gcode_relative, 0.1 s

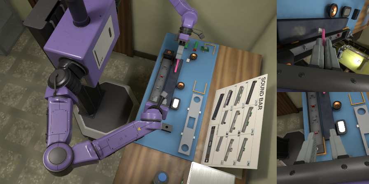R 426 -129 195, 0 72 -69, 100 0 0, 30. L 443 192 107, 0 -75 -66, 0 -66 75, 6. Base. Camera 486 -544 1160, -16 40 -90, 95 31 -2

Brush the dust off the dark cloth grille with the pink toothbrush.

T2 G91 G1 X0.1 Y-37.5 Z0.1 A0.0 B0.0 C0.0 S0.0
